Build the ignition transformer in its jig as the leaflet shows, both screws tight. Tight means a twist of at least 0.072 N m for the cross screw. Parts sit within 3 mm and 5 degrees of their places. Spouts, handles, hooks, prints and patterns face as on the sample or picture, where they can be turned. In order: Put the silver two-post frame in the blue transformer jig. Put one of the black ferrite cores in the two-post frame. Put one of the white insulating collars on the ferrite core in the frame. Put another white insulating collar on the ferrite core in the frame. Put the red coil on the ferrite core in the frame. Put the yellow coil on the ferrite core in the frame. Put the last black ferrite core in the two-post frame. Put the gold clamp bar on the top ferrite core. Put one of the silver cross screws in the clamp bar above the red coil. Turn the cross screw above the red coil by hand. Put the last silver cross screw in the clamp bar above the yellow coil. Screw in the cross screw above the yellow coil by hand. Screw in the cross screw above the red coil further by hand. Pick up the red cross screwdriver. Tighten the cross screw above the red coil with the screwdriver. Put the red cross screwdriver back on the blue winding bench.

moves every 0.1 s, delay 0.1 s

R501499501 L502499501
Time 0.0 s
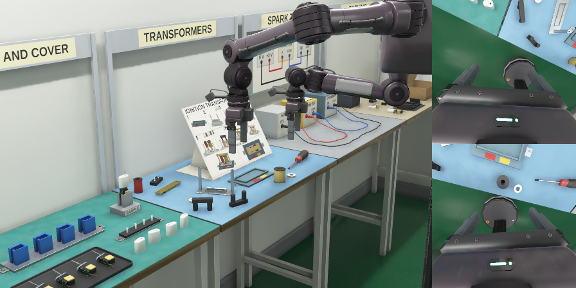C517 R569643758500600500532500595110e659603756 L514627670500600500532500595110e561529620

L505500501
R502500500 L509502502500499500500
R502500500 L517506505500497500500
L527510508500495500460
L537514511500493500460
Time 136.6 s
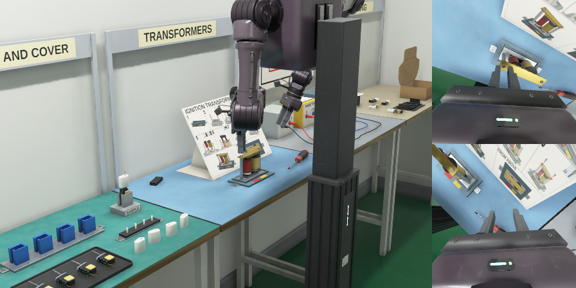C517 R564652825459591490478500597040e634526839 L521659761501600500521499598015e522602676

L500503499500446500500
L500504499500446500500e502501508
L500506498499446500500e505501503
L500506498500446500500e508500501
L500505499500446500500e508500502
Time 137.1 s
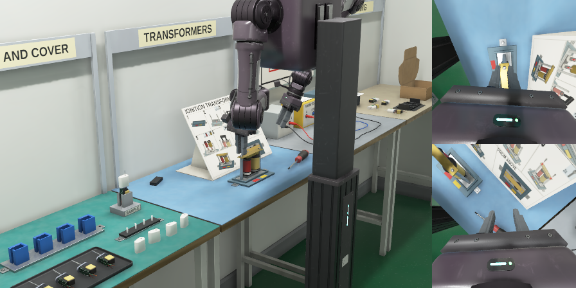C517 R564652825459591490478500597040e634526839 L521661760500600500426500568015e522603679

L500503499500450500485e505500502
L500501499500469500500
L500500499500489500500
hold
hold
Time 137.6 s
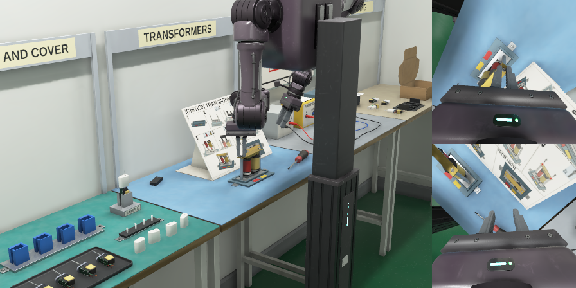C517 R564652825459591490478500597040e634526839 L521663760500600500400500505008e525603680

hold
L500500499501504500500
L500500499501523500500
L500500499500542500500
L500500498500551500500
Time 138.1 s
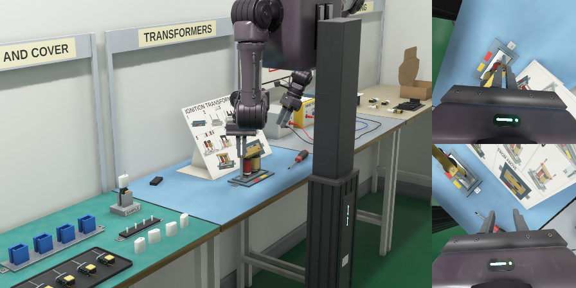C517 R564652825459591490478500597040e634526839 L521663760500600501402500520007e525603679

L501500498500553500500
L501500498500553500500
L501500498500553500500
L501500498500553500500
L501500498500553500500
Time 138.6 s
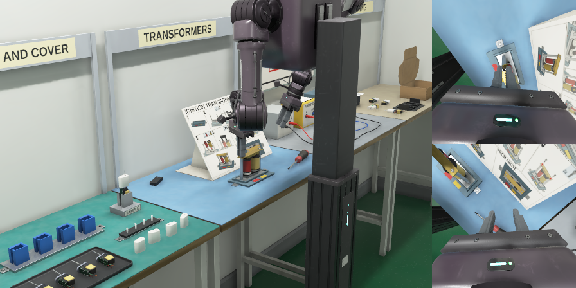C517 R563652825459591490478500597040e634526839 L521663761500600500463500593007e525602673

L501500498500552500500
L501500498500552500500
L500500498500553500500
L500500498500553500500
L500500498500552500500
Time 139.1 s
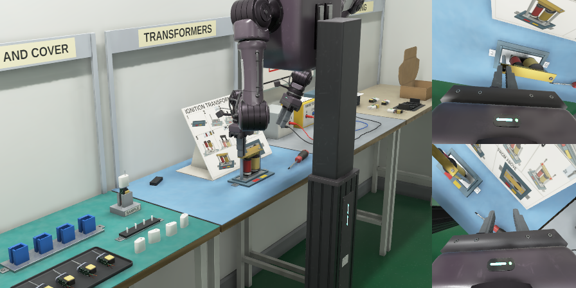C517 R564652825459591490478500597040e634526839 L521663761501600500559500581007e526602670

L500500498500552500500
L500500498500553500500
L500500497500553500500
L500500497500552501500
L500500497499552501500
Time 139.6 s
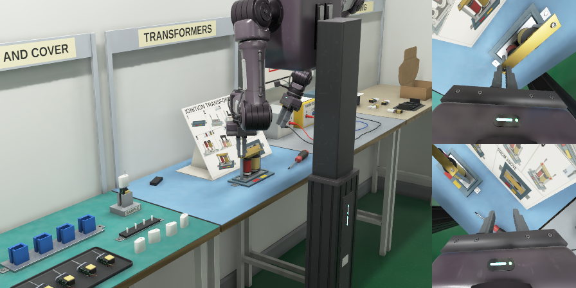C517 R564652825459591490478500597040e634526839 L521663761501600500600499493007e528602671

L499500498499553500500
L499500498500553500500
L499500498500552500500
L499500498500553501500
L499500498500553501500
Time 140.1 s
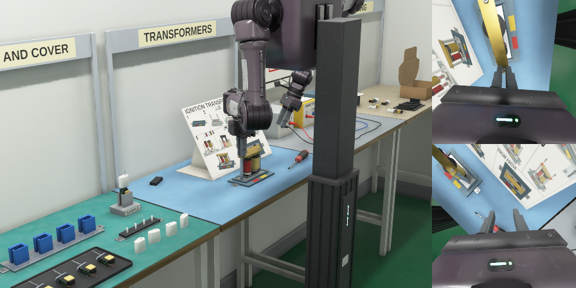C517 R564652825459591490478500597040e634526839 L521663761500600500547500412007e528602674

L499500498500552500500
L499500498500552500500
L499500498500553501500
L499500498500553501500e496501508
L499500498500552500500e499500504
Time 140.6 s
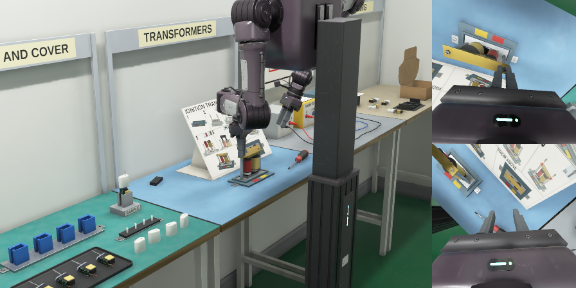C517 R564652825459591490478500597040e634526839 L521663760499600500450500413007e526603679

L499500499500552500500e499500502
L500500499500553500500e499500500
L500500499500552500500e500500501
L500500499500549500510e500500503
L500500499500531500508
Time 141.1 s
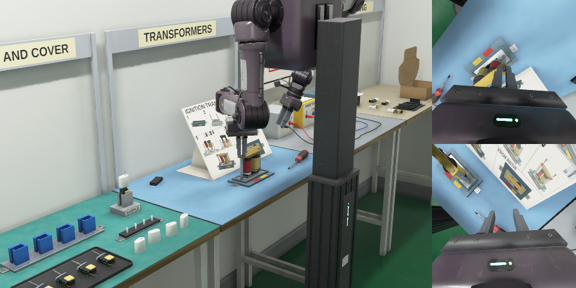C517 R564652825459591490478500597040e634526839 L521663760500600500400500495007e526603680

hold
L500500499500501500500
hold
hold
hold
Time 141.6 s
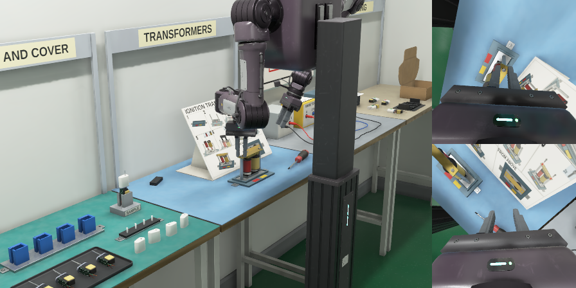C517 R564652825459591490478500597040e634526839 L521663760500600500403500523015e526603680

hold
L500499499500477500500
L500499499500454500500
L501500498500446500500
L500500498501446501500
L500500498501446501500
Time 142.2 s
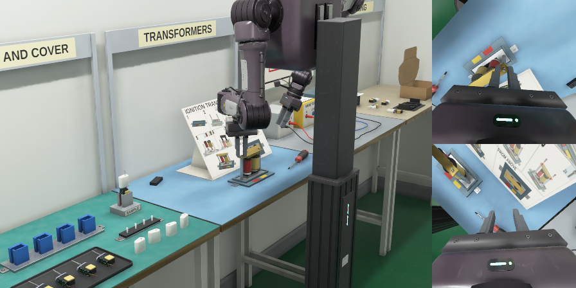C517 R564652825459591490478500597040e634526839 L521663761500600500405500468015e527603677

L500499499500446500500
L500499499500446500500
L501499499501446500500
L501500498501446500500
L500500498500447500500
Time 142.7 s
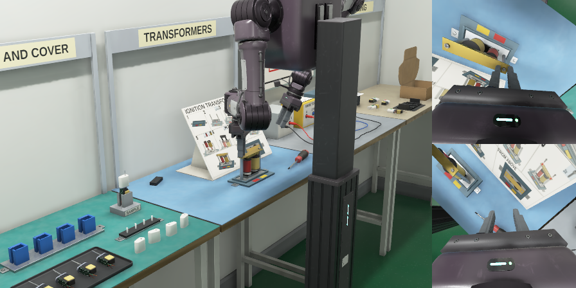C517 R564652825459591490478500597040e634526839 L521663761500600500479500402015e527602672

L500499499500447500500
L500499499500446500500
L500500499500446500500
L500500499500446501500
L500500499500446501500
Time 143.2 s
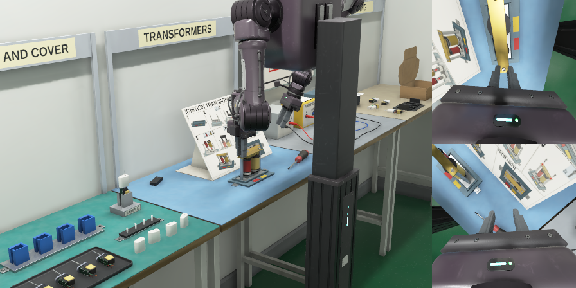C517 R564652825459591490478500597040e634526839 L521663760500600500573499432015e527602670

L500500498500446500500
L500499498500446500500
L500499499500446500500
L500500499500446500500
L501500499500446500500
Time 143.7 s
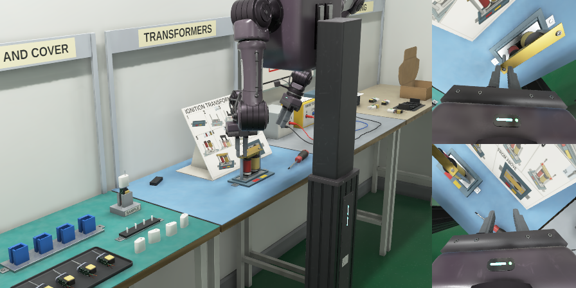C517 R564652825459591490478500597040e634526839 L521663760500600499596500528015e525602671

L500499499500446500500
L500499499500446500500e499502513
L500500499500446500500
L500500499500446500500
L500499499500446500500
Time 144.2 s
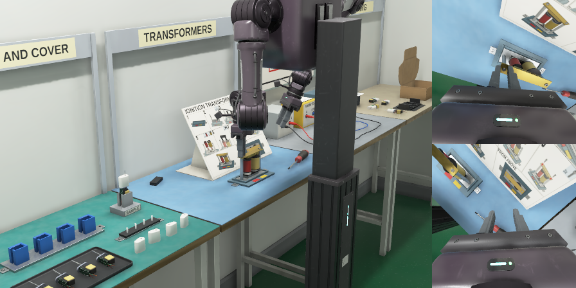C517 R564652825459591490478500597040e634526839 L521663760501600500525500597015e526603676

L500499498500446500500
L500500498500446501500e498501505
L500500499500446501500e496500501
L499500498500446500500e497500500
L500500498500446499500e499500500
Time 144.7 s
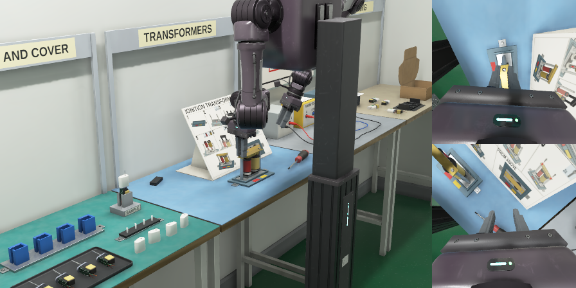C517 R564652825459591490478500597040e634526839 L521663760500600501429499571015e525603680

L501500499500446500500e499500501
L501499499500449500500e499500502
L500499499500468500500
hold
hold
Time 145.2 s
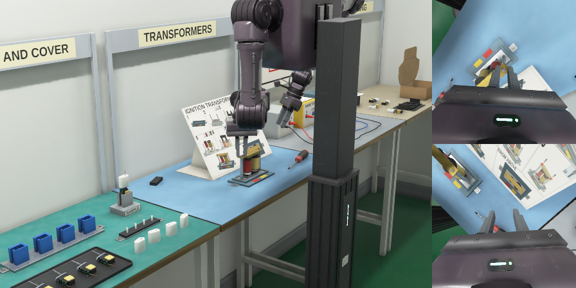C517 R564652825459591490478500597040e634526839 L521663760500600500401500490015e525603680

L500500498500500500485
hold
hold
hold
hold
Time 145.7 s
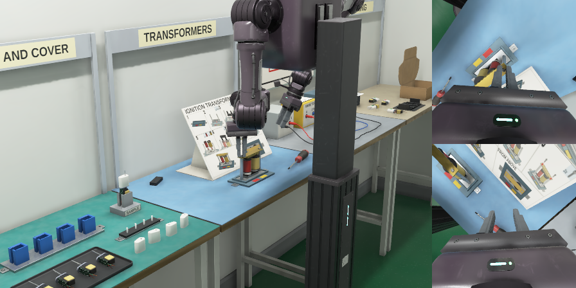C517 R564652825459591490478500597040e634526839 L521663760500600500401500489008e525603680

hold
L500499499501504500500
L500499499501523500500
L500499499500542500500
L500499499500551500500
L500499499500553500500
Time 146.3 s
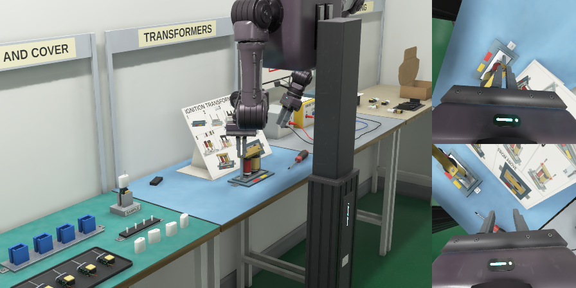C517 R564652825459591490478500597040e634526839 L521663760500600500402500522008e525603678

L500499499500553500500
L500499499500553500500
L501499498501553500500
L501499498501552500500
L501499498500552500500
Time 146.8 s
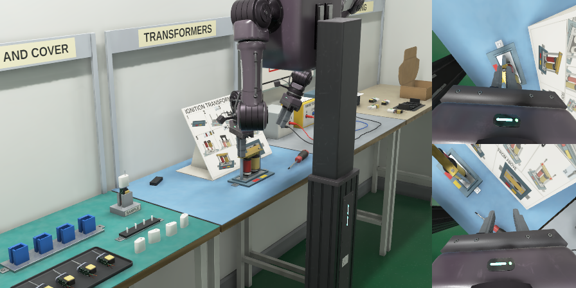C517 R563652825459591490478500597040e634526839 L521664760501600500467500594008e526602672

L500499498500553500500
L500499498500553500500
L501499498500552500500
L500499498500552500500
L500499498500553500500
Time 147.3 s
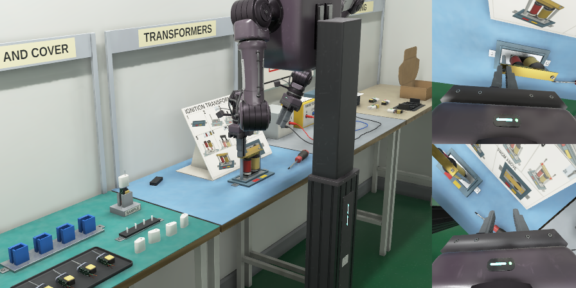C517 R564652825459591490478500597040e634526839 L521664761501600500562500579008e527602670

L500499498500553500500
L500499498500552500500
L500499497500552500500
L500499497500553500500
L500499498500553501500
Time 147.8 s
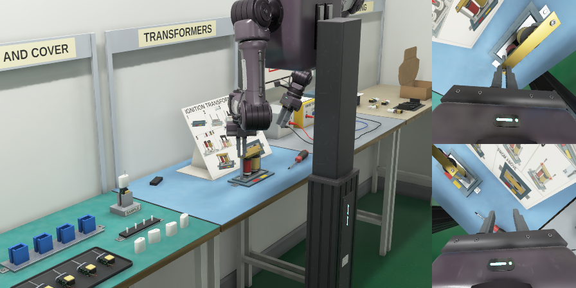C517 R564652825459591490478500597040e634526839 L521664761501600500599499489008e527602671

L500499498500552501500
L499499498500552500500
L499499498499552500500
L500499498500553501500
L500499498500553500500
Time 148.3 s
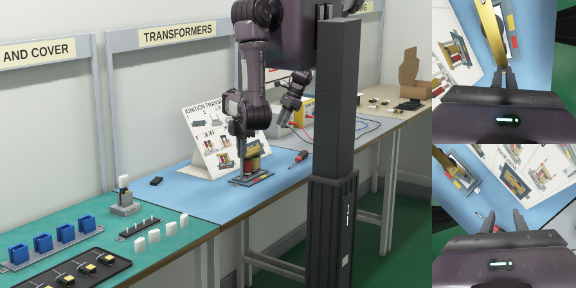C517 R564652825459591490478500597040e634526839 L521664760500600500544500410008e527602675

L499499498500552500500
L499499498500552500500
L499499499500553501500e497501509
L500499499500553501500e496500504
L500499499500552500500e498500502
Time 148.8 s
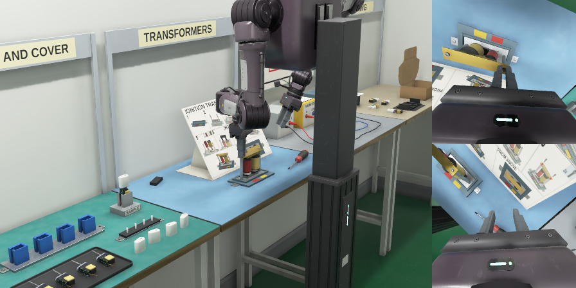C517 R564652825459591490478500597040e634526839 L521664760500600500447500415008e526603680

L500499499500553500500e500500502
L500499499500553500500e501501502
L500499499500549500510e501500501
L500499499500530500507
L500499499500511500500
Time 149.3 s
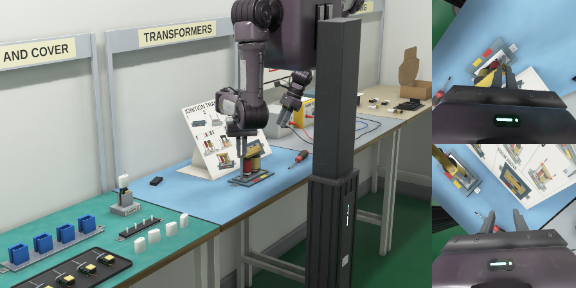C517 R564652825459591490478500597040e634526839 L521664760499600500400499497008e525603680

hold
hold
hold
hold
hold
L501500499501477500500
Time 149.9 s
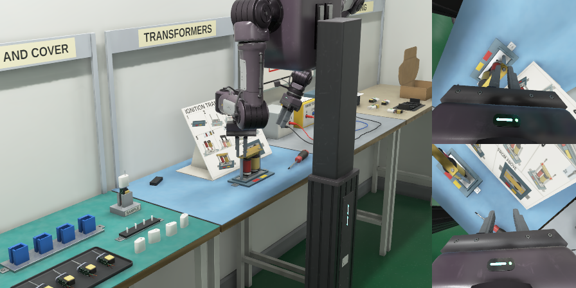C517 R564652825459591490478500597040e634526839 L521664760499600500400499507015e525603680

L501500499501455500500
L500500498500448500500
L500499498500447500500
L500499498500447500500
L500500498500448500500
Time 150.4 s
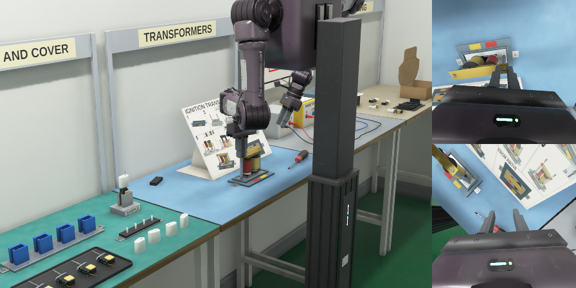C517 R564652825459591490478500597040e634526839 L521664760500600500429500430015e526602676

L500500499500448500500
L500499499501448501500
L500499498500447501500
L500500498500447500500
L501500499500447500500
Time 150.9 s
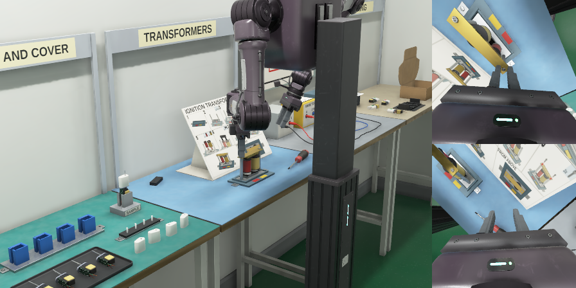C517 R564652825459591490478500597040e634526839 L521664760500600499522499402015e527602672

L501499499500448500500
L500499499500448501500
L500500499500448501500
L499500499500447500500
L500499498501447500500
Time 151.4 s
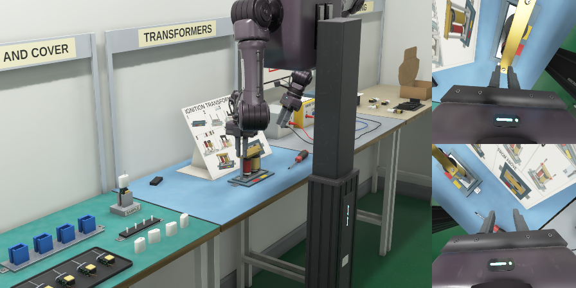C517 R564652825459591490478500597040e634526839 L521664760500600499594500466015e526602671

L501499498500448500500
L500500499500448500500
L500500499500448500500
L500500499500447500500
L500499499500447500500e497502511
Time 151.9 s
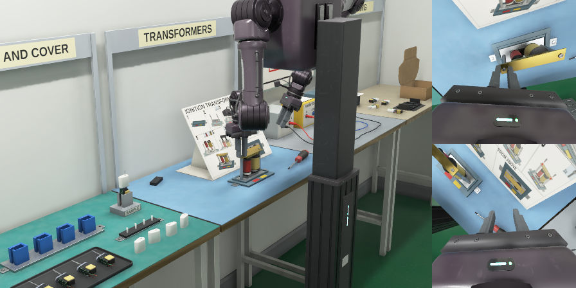C517 R564652825459591490478500597040e634526839 L521664760501600500579499561015e526602672

L500499499500448501500
L500499499500448500500
L500500499500447500500
L500500499500447500500
L500500499500448500500
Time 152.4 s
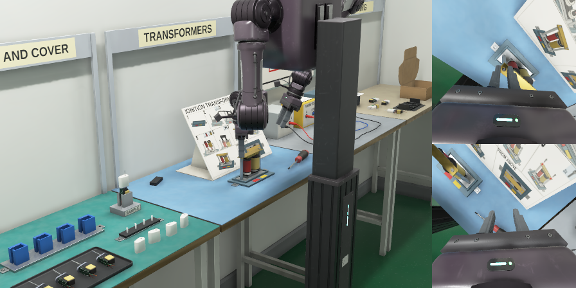C517 R564652825459591490478500597040e634526839 L521664761501600501490500600015e526603677

L500500498500448500500e499500507
L500499499500448500500e497500501
L499499498500447500500e497500501
L500499498500447500500e498500501
L501500499500447500500e498499500
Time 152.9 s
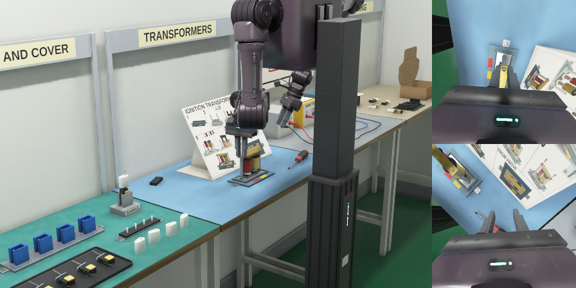C517 R564652825459591490478500597040e634526839 L521663760500600501411500545015e526603680

L500500499500451500500
L500500499500470500500e499500503
L501500499500489500500
hold
L500499498500500500485
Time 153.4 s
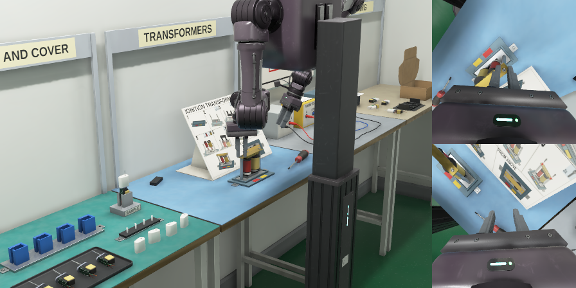C517 R564652825459591490478500597040e634526839 L521664760500600500401500489015e525603680

hold
hold
hold
hold
hold
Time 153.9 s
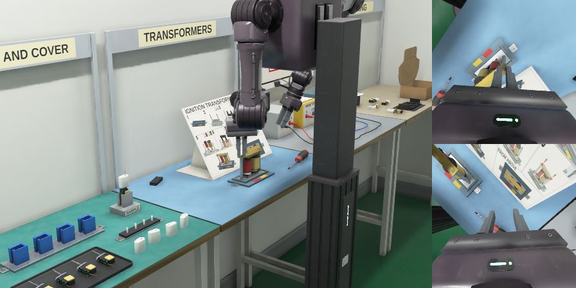C517 R564652825459591490478500597040e634526839 L521664760500600500401500489008e525603680

L500500499500504500500
L500500499500523500500
L500500499501543500500
L501500499501551500500
L501500499500552500500
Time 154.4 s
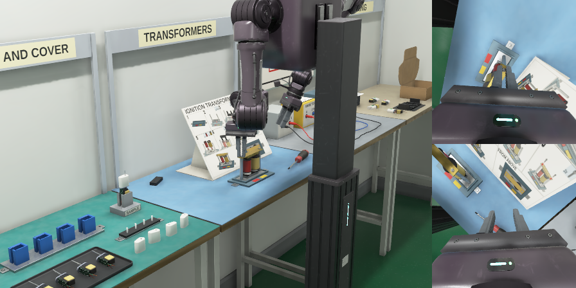C517 R564652825459591490478500597040e634526839 L521664760500600501405500532007e525603678

L501500499500553500500
L501500499500553500500
L501500499500552500500
L501500498500552500500
L501500498500553500500
